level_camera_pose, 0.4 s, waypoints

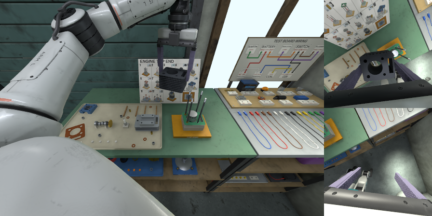R 438 207 25, 0 100 0, 83 0 -56, 128. L 53 211 449, 0 100 -1, 92 0 -38, 111. Base. Head 34 42. Camera 505, 0 67 74, 100 0 0
R609552256500600500583500444128 L513553362500600499592500462111 B500500500 E500500

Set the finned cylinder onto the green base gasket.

L539547351500600500600500496101
